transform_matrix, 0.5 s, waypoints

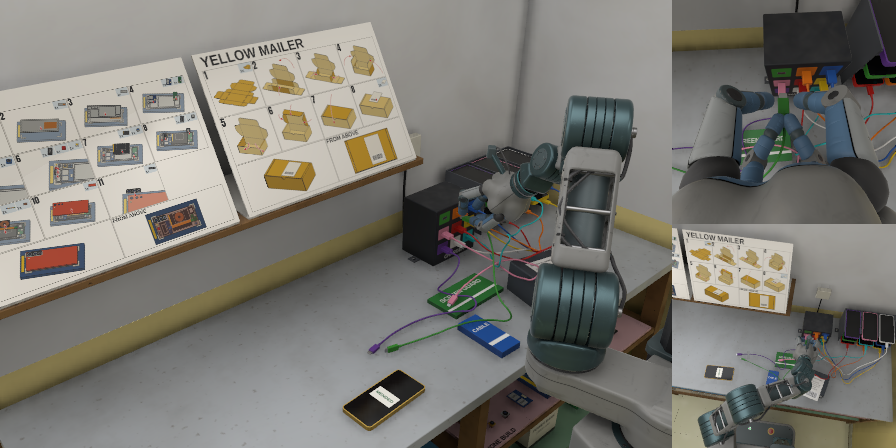R -219 -577 167, -6 -70 -72, -66 57 -49, 22, tips 0 -31 157, 30 0 158, 0 11 156, -10 0 156. Base. Camera 877 217 854, -57 -67 -47, -75 66 -1
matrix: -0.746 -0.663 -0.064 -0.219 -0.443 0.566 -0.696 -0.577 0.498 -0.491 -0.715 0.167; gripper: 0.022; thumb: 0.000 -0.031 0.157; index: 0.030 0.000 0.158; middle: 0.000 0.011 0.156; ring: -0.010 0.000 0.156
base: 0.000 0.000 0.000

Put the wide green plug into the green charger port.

matrix: -0.720 -0.694 -0.020 -0.220 -0.484 0.522 -0.702 -0.602 0.498 -0.496 -0.712 0.144; gripper: 0.007; thumb: 0.000 -0.031 0.158; index: 0.031 0.000 0.158; middle: 0.000 -0.005 0.147; ring: 0.005 0.000 0.147
